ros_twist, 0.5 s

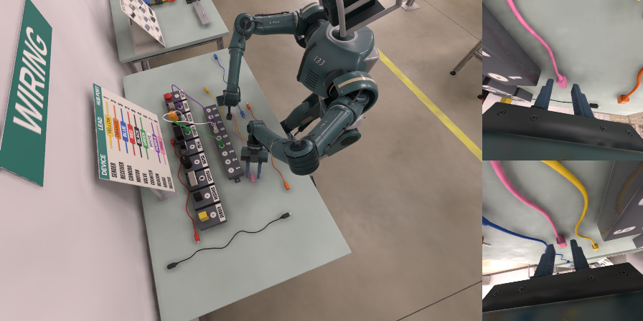R 475 -128 826, 10 -69 -72, 99 13 0, 30. L 407 325 825, 16 62 -77, -97 24 -1, 35. Base. Camera 473 735 1740, -2 -47 -88, -99 14 -5

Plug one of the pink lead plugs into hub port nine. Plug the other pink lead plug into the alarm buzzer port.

right_twist: {linear: {x: 0.000, y: 0.000, z: -0.009}, angular: {x: 0.00, y: 0.00, z: 0.00}}
right_gripper: {position: 0.000}
left_twist: {linear: {x: 0.000, y: 0.000, z: -0.008}, angular: {x: 0.00, y: 0.00, z: 0.00}}
left_gripper: {position: 0.000}
cmd_vel: {linear: {x: 0.000, y: 0.000}, angular: {z: 0.000}}
